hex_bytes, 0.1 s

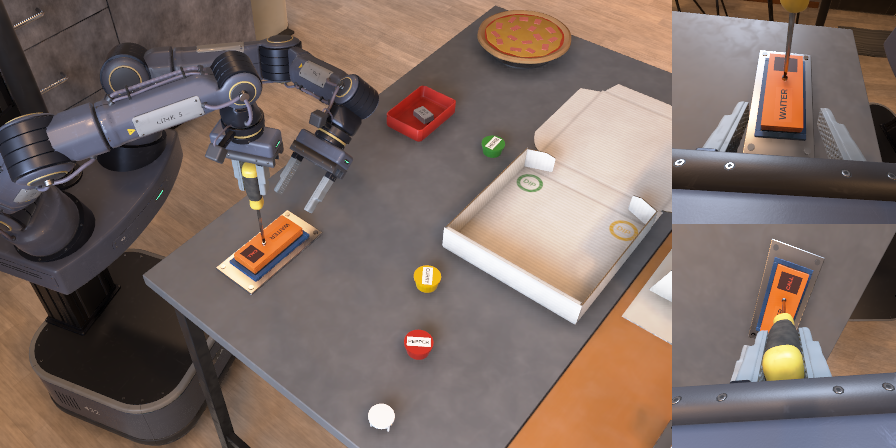R -181 893 920, 0 100 0, -95 0 32, 29. L -118 997 990, -54 57 -62, -75 0 66, 69. Camera 1085, -3 74 68, 100 4 0

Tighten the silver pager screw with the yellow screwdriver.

8008008007FC7FEADFFFF8008008008008008005E4
